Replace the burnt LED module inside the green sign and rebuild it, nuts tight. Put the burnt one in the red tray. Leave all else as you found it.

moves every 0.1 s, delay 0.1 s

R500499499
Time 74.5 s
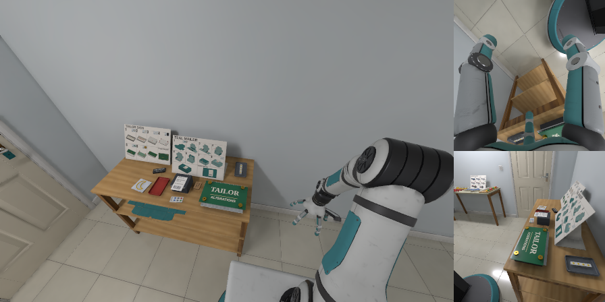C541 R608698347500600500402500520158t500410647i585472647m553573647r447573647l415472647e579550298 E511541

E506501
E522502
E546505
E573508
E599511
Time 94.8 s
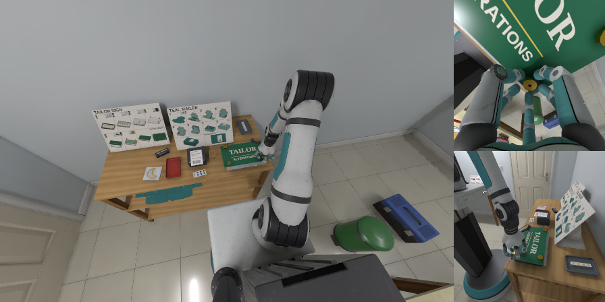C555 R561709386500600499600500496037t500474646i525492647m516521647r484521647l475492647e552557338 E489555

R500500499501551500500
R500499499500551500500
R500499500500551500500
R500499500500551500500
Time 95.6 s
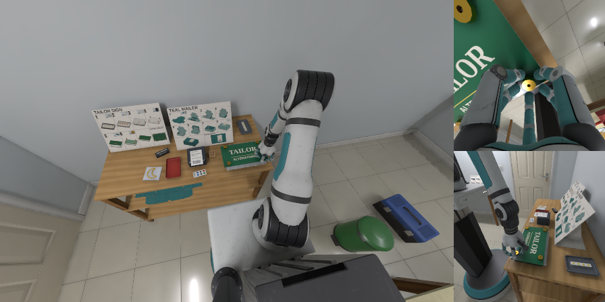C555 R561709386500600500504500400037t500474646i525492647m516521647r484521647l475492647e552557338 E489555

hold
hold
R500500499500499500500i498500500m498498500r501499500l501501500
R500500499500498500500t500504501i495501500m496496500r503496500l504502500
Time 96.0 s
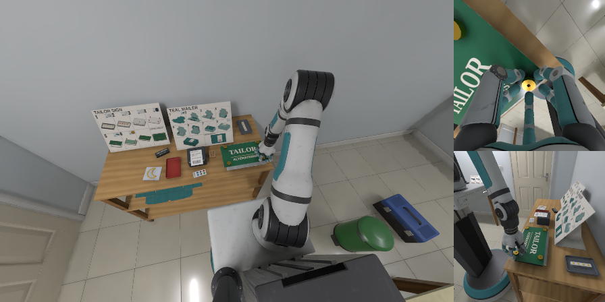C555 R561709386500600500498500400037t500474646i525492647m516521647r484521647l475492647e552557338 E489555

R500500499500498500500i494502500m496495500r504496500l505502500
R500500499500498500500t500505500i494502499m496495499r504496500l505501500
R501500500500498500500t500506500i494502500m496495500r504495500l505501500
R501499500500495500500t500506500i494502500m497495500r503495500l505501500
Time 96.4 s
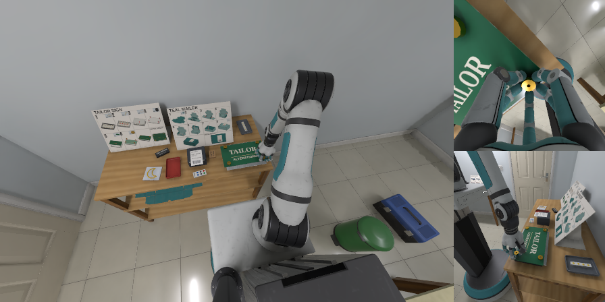C555 R561710386500600500501500400025t500478647i519494647m511516647r488517647l480494647e552557339 E489555

R500499499500478500500t500501499i498500499m499498499r501498499l502500499
R500499499500459500500t500504497i494501496m497494496r504494496l506502496
R500500499500451500500t500507495i490502493m494491493r507491493l510504494
R500499499500449500500t500510495i487503492m493489492r509490492l512505493
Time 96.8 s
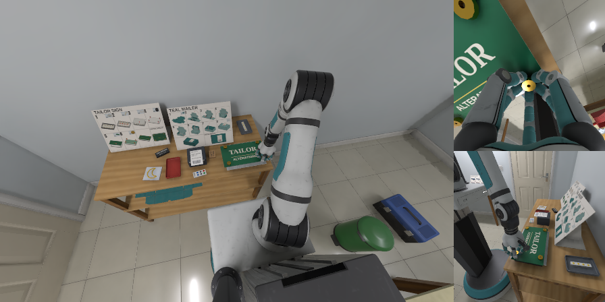C555 R561710386500600500533500405022t500479647i518495647m510515647r489515647l481493647e552557339 E489555

R500498499500449500500i487503493m493490493r508490493
R500498499500449500500r508491494
R500498499500449500500i487502494r507491494l511506494
R500498498500449500500
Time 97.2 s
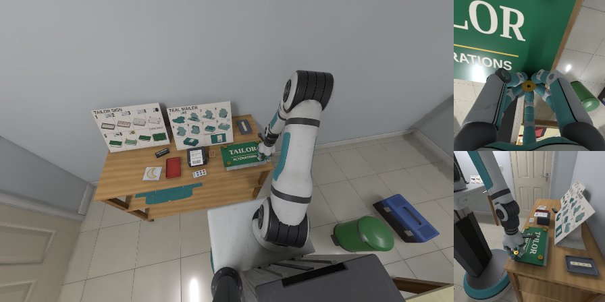C555 R561710386500600500593500463020t500480646i518495646m510514646r490514646l482493646e552557338 E489555

R500498498500449500500
R500498498500449500500
R500498498500449500500
R500498498500449500500
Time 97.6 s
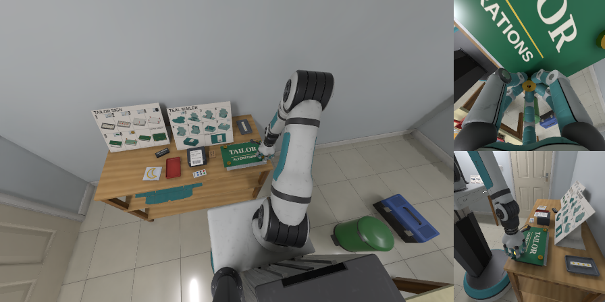C555 R561710386500600500596500529021t500481646i518495647m510514646r490515646l483494646e552557338 E489555

R500498498500449500500
R500498498500449500500
R500498498499449500500
R501498498499448500500i486501493m493489494l510504495
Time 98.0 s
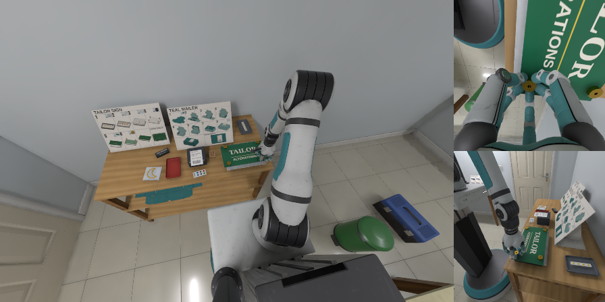C555 R561710386500600501540500592021t500481646i518495647m510515646r490515646l482495646e552557338 E489555

R501498498500447500500
R501498498500447500500m493488493r507489494
R501498498500447500500
R501498498500446500500
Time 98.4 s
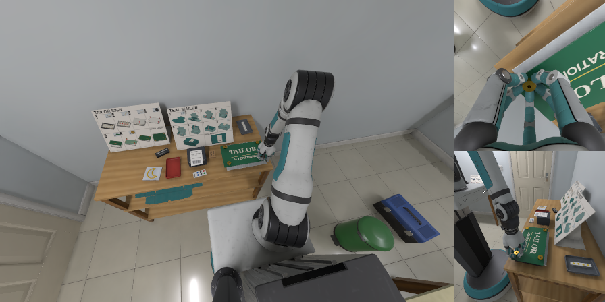C555 R561710386500600500472500596021t500481646i517495647m510515647r490515647l482495646e552557338 E489555

R501498498500446500500
R501498498500447500500
R501498498500447499500
R501498498500446499500
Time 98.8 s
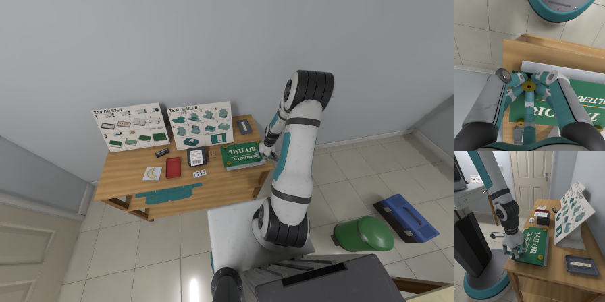C555 R561710386499600500412499547021t500481646i517495646m510514647r489515647l482495646e552557338 E489555

R501498499500446500500
R501498499500447500500t500507496m493489493r509489493l512504494
R501498499500447500500
R501498499500446500500
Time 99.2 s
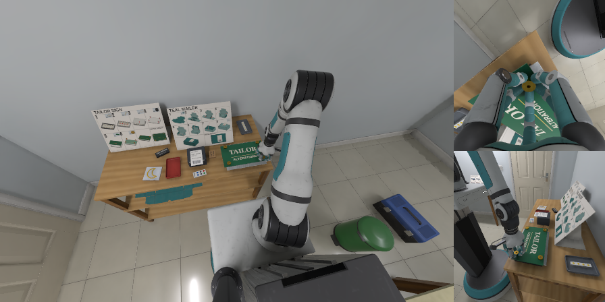C555 R560709386500600500409500459021t500481646i517495646m510514646r490515647l482494647e552557338 E489555

R501498499500446500500
R501498499500449500500
R501498499500467500500
hold
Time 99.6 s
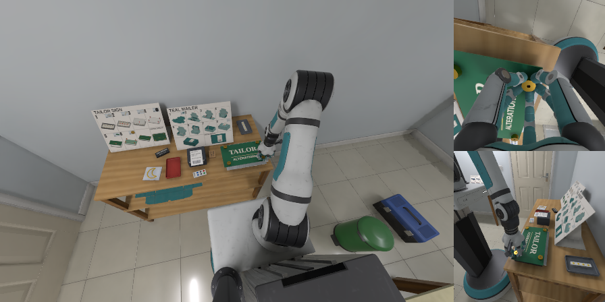C555 R561709386500600499456500410021t500480646i517495646m510514646r490515647l482494647e552557338 E489555

R501498499501498500500
hold
Ri488502493r507490493
Rt500507497i490502495m494492495r506491495l510504495
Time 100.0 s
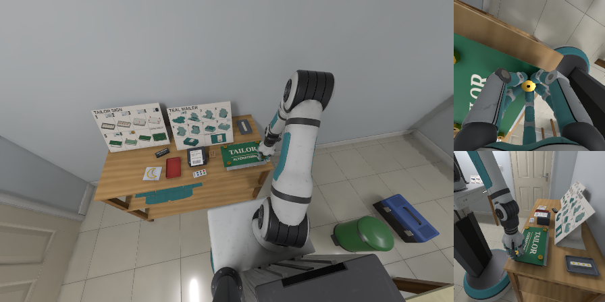C555 R561709386500600500466500406021t500480646i517495646m510514646r490515647l482494647e552557338 E489555

R500498500500501500500t500503499i496501498m498497498r502497498l504502498
Rt500499500i501500500m501500500r500501500l499500500
R501498499500501500500
R501499499500504500500t500499500m500500499
R500499499500522500500t500499500i500499500m500501500r500500499l499500500
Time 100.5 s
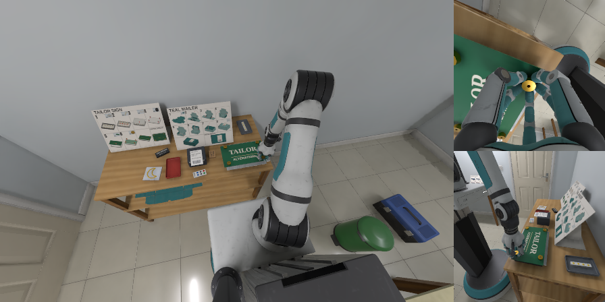C555 R561709386500600500465500406024t500479647i518494647m511515647r489516647l480494647e552557338 E489555

R500499499500542500500t500497500i502499500m501502500r499502500l498499500
R500499499500551500500t500495500i507498500m504506500r495505500l495497500
R500499499500553500500r496505500l496498499
R500499499500553500500t500498500r497503500
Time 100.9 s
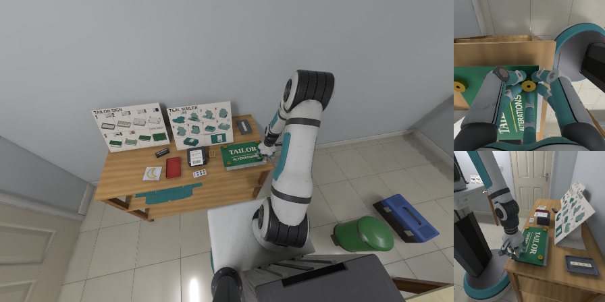C555 R561709386500600500417500444032t500475647i522493647m513518646r486519647l477492647e552557338 E489555

R500500499500553500500i502499500
R500500499500554500500
R500499500500554500500
R501499500500553500500
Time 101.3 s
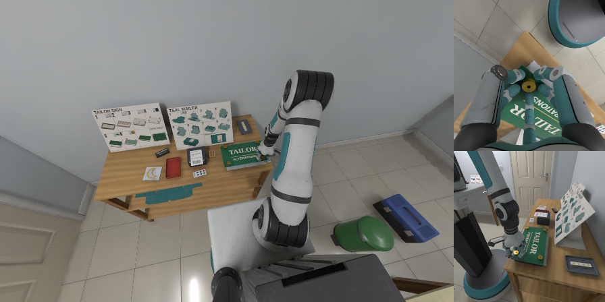C555 R561709386500600500401500511036t500474647i525492647m515521647r485521647l475492646e552557338 E489555

R501499499500553500500
R500499498500554501500
R500499499500554501500
R500499499500553500500
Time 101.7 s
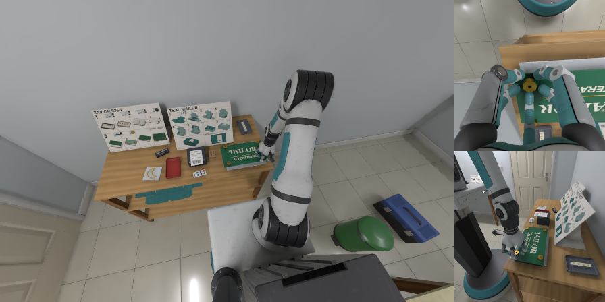C555 R561709386500600500440500580036t500474647i525492647m515521647r485521647l475492646e552557338 E489555

R500499499500552500500
R500499499500551500500
R501499499500551500500
R501500499500551500500
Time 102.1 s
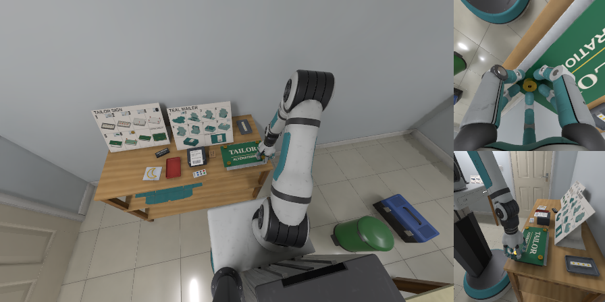C555 R561709386500600500514500599036t500474647i525492647m515521647r485521647l475492646e552557338 E489555

R500500499500551500500
R500499499500551500500
R500499500501551500500
R500499499501551500500
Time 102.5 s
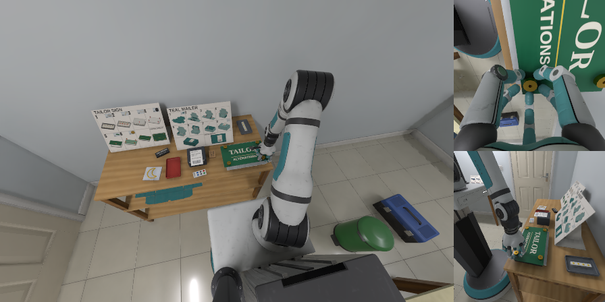C555 R561709386500600500584500554036t500474647i525492647m515521647r485521647l475492646e552557338 E489555

R500499499500551500500
R500499499500551500500
R500499499500551500500
R501499499500551500500
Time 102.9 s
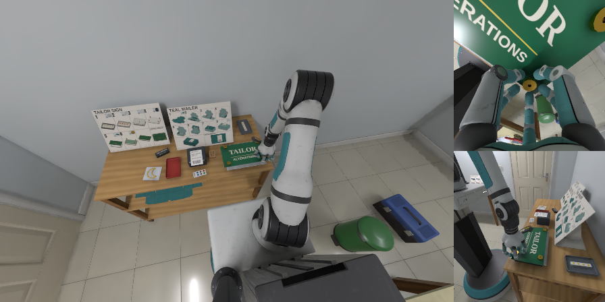C555 R561709386500600500598500480036t500474647i525492647m515521647r485521647l475492646e552557338 E489555

R501499500501551500500
R500499499501551500500
R500499499500551500500
R500499499500551500500
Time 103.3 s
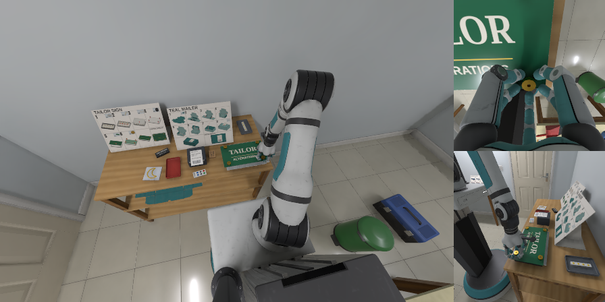C555 R561709386500600500564500423036t500474647i525492647m515521647r485521647l475492646e552557338 E489555

R500500499500550500500
R500500499500536500500
R500499499500515500500
hold
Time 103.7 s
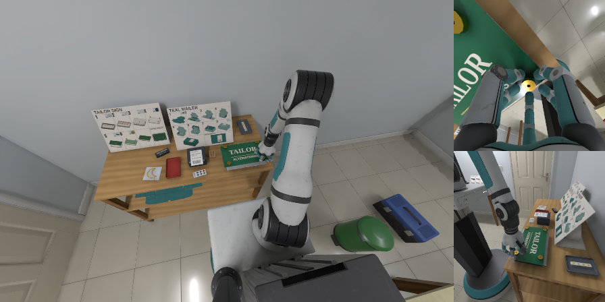C555 R561709386500600500501500400037t500474647i525492647m515521647r485521647l475492646e552557338 E489555

hold
Rt500501500i499500500m500499500r501499500
R501500500500499500500t500504500i496501500m498497500r503496500l503501500
R501500500500498500500t500505500i495502500m497496500r503495500l504501500
Rt500505500i495502500m497496500r503495500l504502500
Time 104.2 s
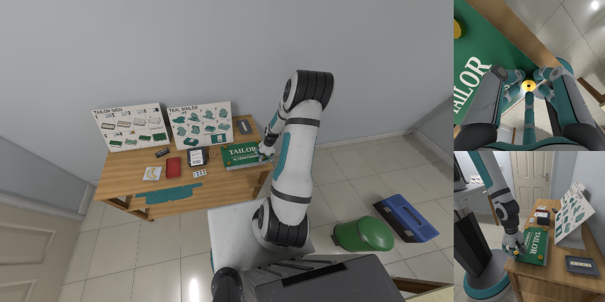C555 R561709386500600500499500400034t500475647i524492647m515520647r486520647l475492646e552557338 E489555

R500499499501498501500t500505500i495502500m497496500r504495499l504502500
R500499499501495501500t500505500i495502500m497496500r504495499l504502500
R500499499500478500500t500501500i495502500m497496500r501499500l505501500
R500499499500459500500t500500499i499500499l505501500
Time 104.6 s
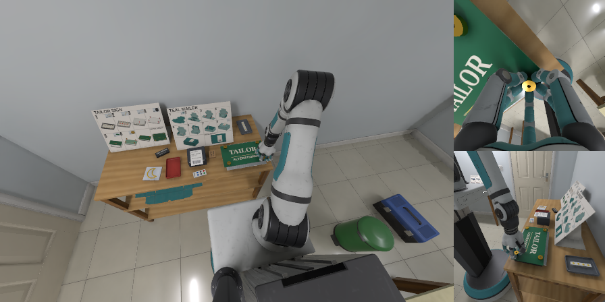C555 R561709386500600500504500400023t500480647i518494647m511516647r489516647l480494647e552557338 E489555

R500499499500451500500t500505498i495501497m498496498r504495497l504501498
R501499499500449500500t500509497i490502495m495492495r507491495l507503496
R500499499500448500500t500512495i486504493m493489492r510488492l511505493
R500499499500448500500
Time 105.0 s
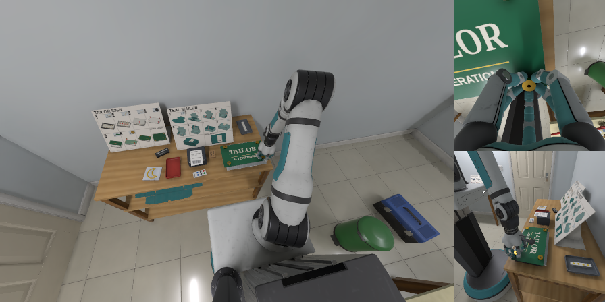C555 R561709386500600500573500431021t500481648i517495647m510515647r489514647l482494647e552557338 E489555

R500499498500447500500i487503493
R501499498500446500500
R501499498500446500500r509489493
R501499498500447500500
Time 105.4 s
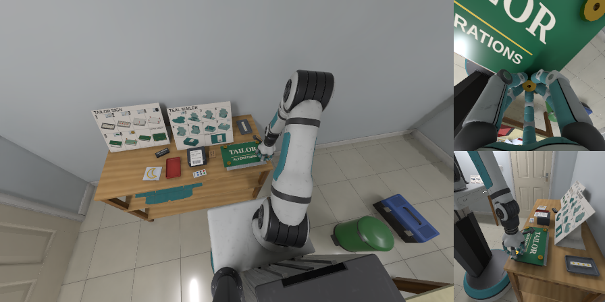C555 R561709386500600500600500505021t500481647i517495647m511514646r489514647l482494646e552557338 E489555

R501499498500447500500
R501499498500447500500
R501499498500447500500
R501498498500447500500
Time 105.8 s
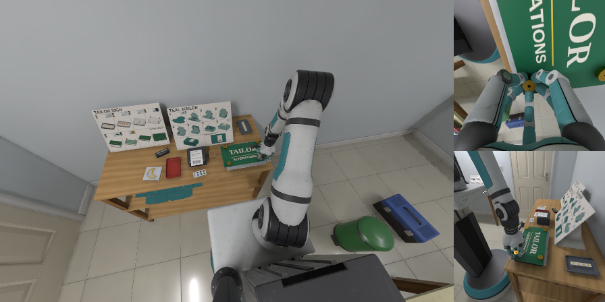C555 R561709386500600500566500575021t500481647i517495647m511514646r490514647l483495646e552557338 E489555

R501498498500446500500
R501499499500446500500i486502493m491490493r509489493l509503495
R501499499500447500500
R501498499500447499500
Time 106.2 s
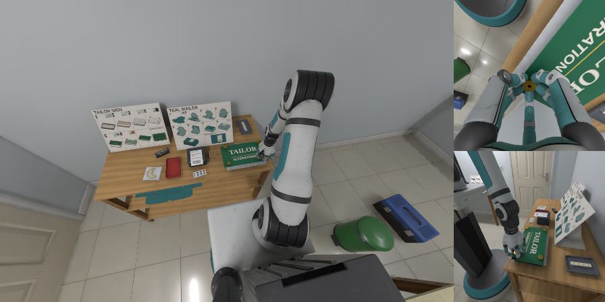C555 R561709386500600500502500600021t500482647i517495647m511515647r490515647l483495646e552557338 E489555

R501498499500447499500
R501499499500446500500
R501499499500446500500
R501498499500448500500
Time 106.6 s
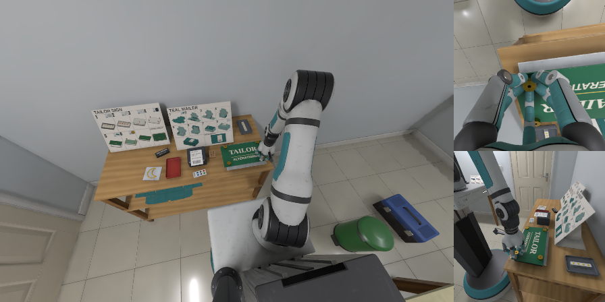C555 R561709386500600500429500571021t500482647i517495647m511515647r489515647l482495646e552557338 E489555

R501498499500449500500
R501499499500449500500
R501499499500449500500
R501498499500449500500
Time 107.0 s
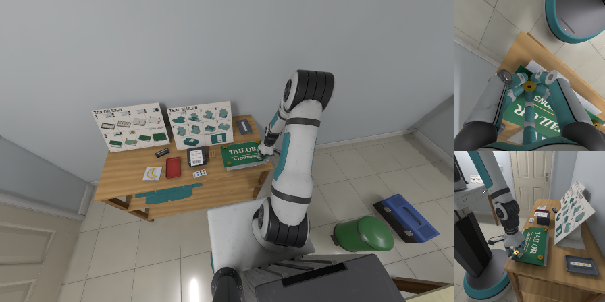C555 R561709386500600500400500491021t500482647i517495647m511515646r489515647l482495646e552557338 E489555

R501498499501449500500i488503494r510489492l511502495
R501499499501449500500
R501498499500449500500
R500498499500452500500
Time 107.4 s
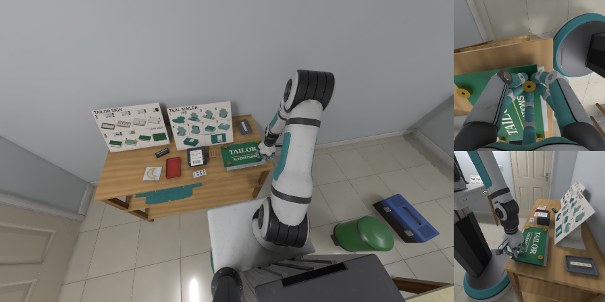C555 R561709386500600500427500431021t500482647i517495647m510515646r489515647l482495646e552557338 E489555

R500499499500470500500
hold
hold
R500498499500500500500
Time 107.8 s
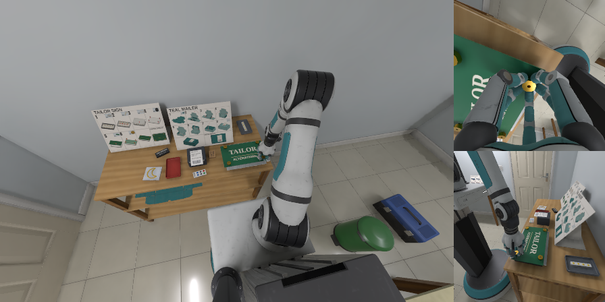C555 R561709386500600500465500406021t500482647i517495647m510515646r489515647l482494646e552557338 E489555

Rt500507496i491502495m494493495r508491494l508502495
Rt500503499i497501499m498498499r503497499l503501499
R501499499500501500500t500499500i501500500m500501500r500501500l499500500
R501499499500502500500r500501500
R500499499500506500500m500500499r500501500l499500500
R500499499500523500500t500499500i501500500m501501500
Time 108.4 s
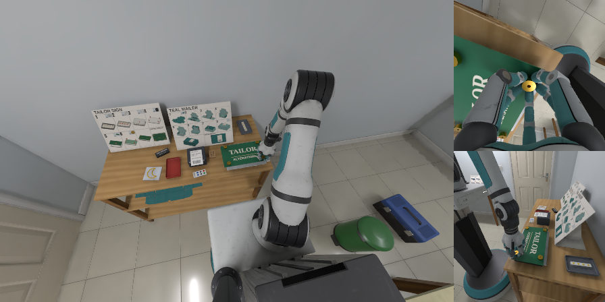C555 R561709386500600500463500407024t500480648i518495647m511516647r488516648l480494647e552557338 E489555

R500499499500541500500t500497499i503499499m502502499r498502499l498499499
R500499499500550500500t500493499i507497499m504505500r496505499l494497499
R500499499500552500500t500495500l494497500
R501499499500553500500t500497500l496498501
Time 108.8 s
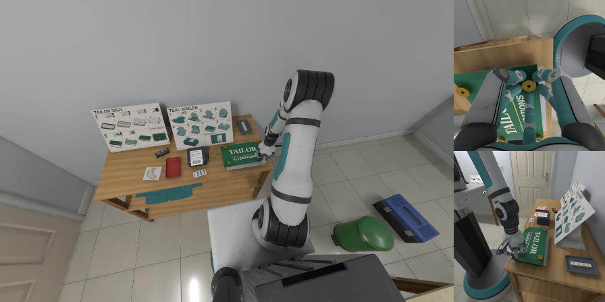C555 R561709386500600500416500445032t500475647i522493646m514519646r486519647l477493646e552557338 E489555

R501499499500553500500i501500500r499501500l500500501
R500500499500552500500l501500500
R500500499500552500500
R500499499500552500500
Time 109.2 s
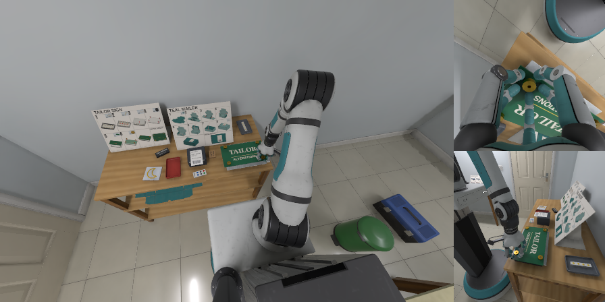C555 R561709386500600500405500530037t500474647i525492646m515521647r484521647l475492647e552557338 E489555

R500499500500552500500
R500499500500552500500
R500499499500552500500
R500499499500543500500
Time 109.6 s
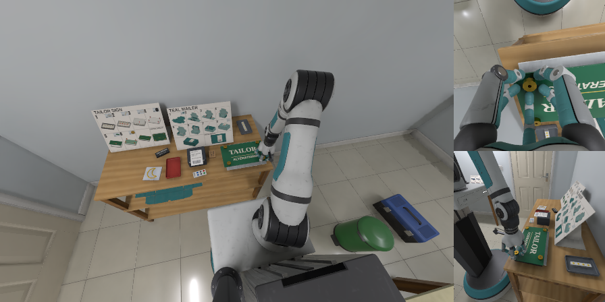C555 R561709386500600500454500589037t500474647i525492646m515521647r484521647l475492647e552557338 E489555

R500499499500522500500
hold
hold
hold
R501499499500500500500
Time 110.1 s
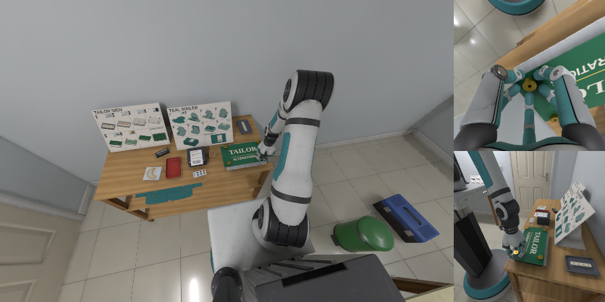C555 R561709386500600500472500596037t500474647i525492646m515521647r484521647l475492647e552557338 E489555

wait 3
R500500499t500503500i498500501m498497500r502497500l503501500
R500500499500499500500t500505500i496501501m497496500r503496500l505502500
R500500499500498500500t500505500i496501500m497496500r503496500
R500500499501498501500t500505500i494502500m497496500r504495500l505502500
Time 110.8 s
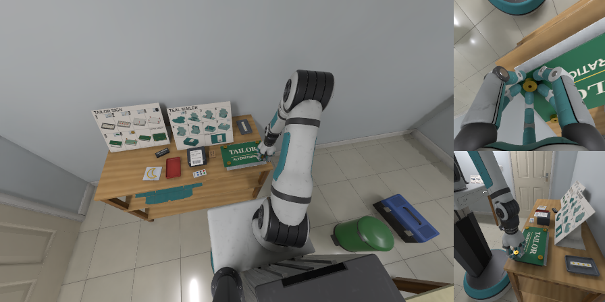C555 R561709386500600500471501596030t500477647i523493647m513519647r486519647l478493647e552557338 E489555

R500499499501498501500t500505500i494502500m497496500r504495500l505502500
R500499499500495500500t500505500i495502500m497496500r502497500l505502500
R500499499500478500500t500501500i499500500m500499500r500500499l503501500
R500500499500458500500t500503498i494502497m497495497r505494496l505502497
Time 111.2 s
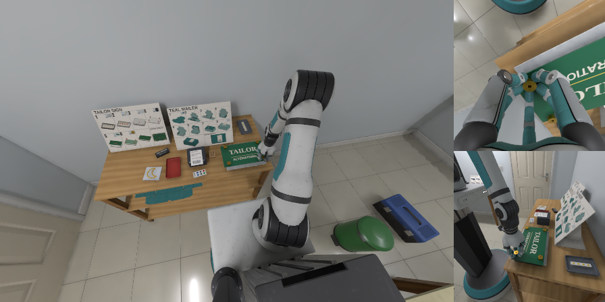C555 R561709386500600500456500590023t500482648i519494648m511516648r487516648l482494648e552557338 E489555

R500500499500449500500t500507496i489503494m494491494r509490493l510504494
R500499499500448500500t500509495i486504492m492488492r511487492l513505492
R500499499500448500500m493489493
R500499498500448500500r510489493
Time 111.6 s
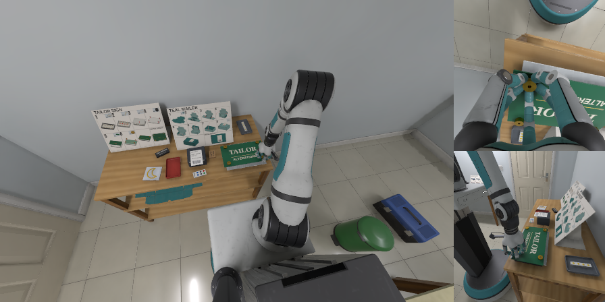C555 R561709386500600500410500543021t500482646i517495647m510515646r488515647l483494647e552557338 E489555

R500499498500448500500
R500499498500448500500l512506493
R500499498500448500500
R500499498500448500500
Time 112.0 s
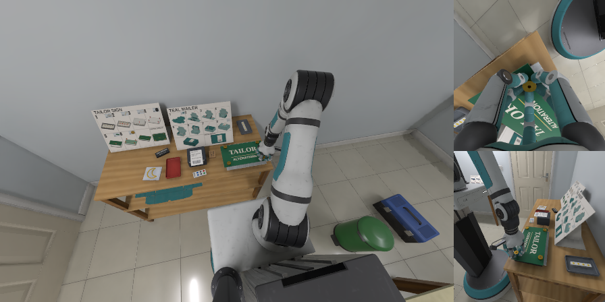C555 R561709386500600500409500458021t500482646i517495647m510515646r489515647l483494647e552557338 E489555

R500499498500448500500
R500499498500448500500
R500496498500460500500
R500489498500484500500
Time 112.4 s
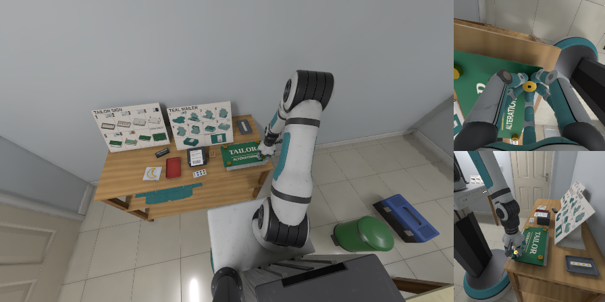C555 R561709386500600500459500409021t500482647i517494647m511515646r489515647l483494647e552557338 E489555

R500485501500505500500
R500485510500517500500
R499488521500526500500
R498494534500535500500
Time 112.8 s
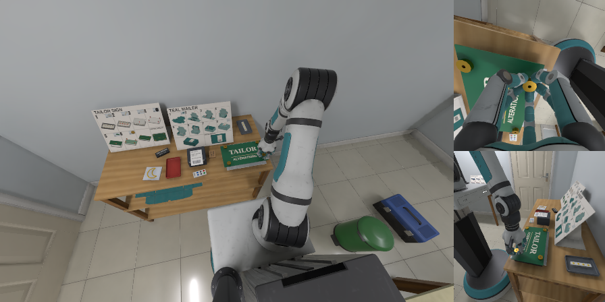C555 R561703390500600499446500416021t500482646i517494647m511515646r489515647l483495647e551554336 E489555

R497498543500542500500
R497500548500546500500
R497499550501548500500m493491494r508488493
R497499550501549500500
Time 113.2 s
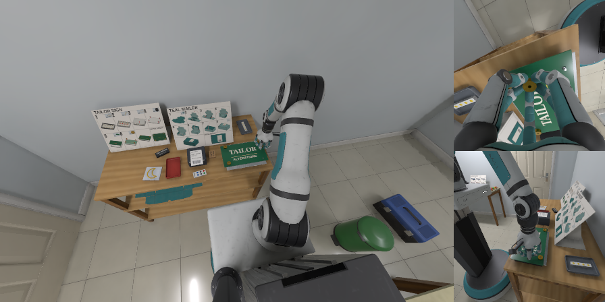C555 R559703408500600499407500464021t500482646i517494647m511515646r489515647l483495647e550561342 E489555

R497499550501550500500
R498499550501550500500
R497499549501547500500
R497503540501539500500
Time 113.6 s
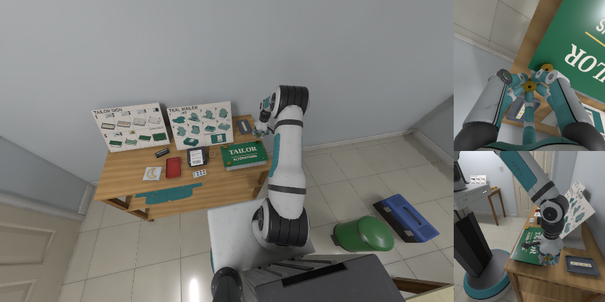C555 R558703431500600500407500537021t500482646i517494647m511515646r489515647l483495647e549575351 E489555

R498508528501530500500
R500514515501520500500
R500519506501511500500
R500521501500506500500
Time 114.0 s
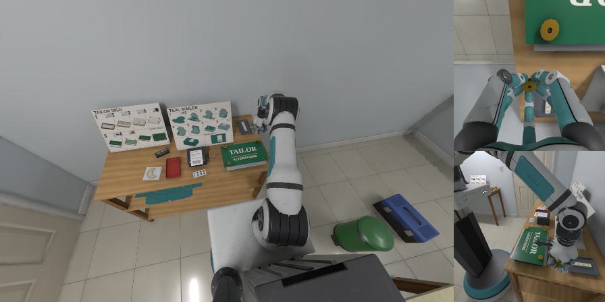C555 R557709442500600500430500571021t500482646i517494647m511515646r489515647l483495647e548590357 E489555

R500521500500504500500
R501521499501503500500
R501520498501504500500
R500517499501504500500
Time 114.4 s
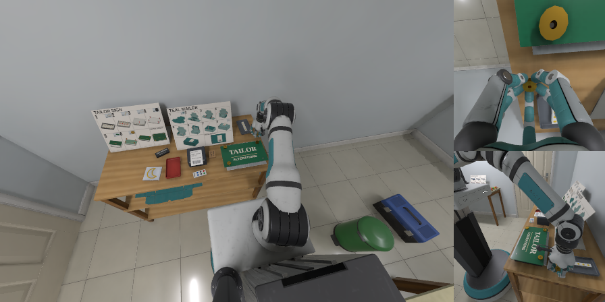C555 R557719442500600500434500575021t500482646i517494647m511515646r489515647l483495647e549597359 E489555

R500514499
R500508499500501500500
hold
Rm492491494r509489493
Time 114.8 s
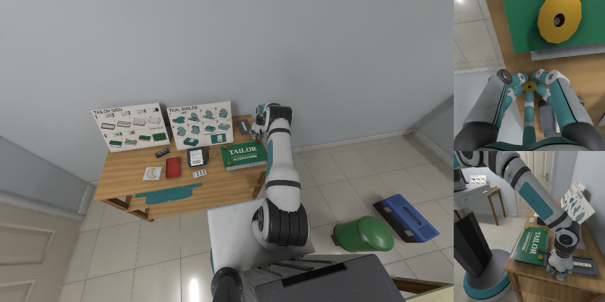C555 R557723442500600500436500577021t500482646i517494647m511515646r489515647l483495646e549600359 E489555

hold
Rt500506497i490503495m494493496r507492495l509504495
Rt500502499i497501499m498498499r502497499l503501499
Rt500499500i501500500m501500500r499500500l499500500
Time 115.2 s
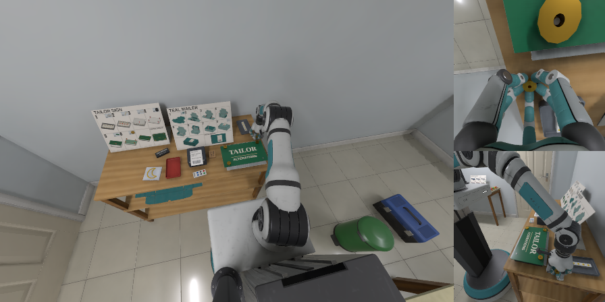C555 R557723442500600500436500577022t500482647i518494647m511515647r489515647l483494647e549600359 E489555

Rr499500500
R500499499t500499500m500500499r499501500
R500492499500502500500i501500500m500501500l499500500
R500483499500505500500t500497500i503499500m502503500r498503500l497499500
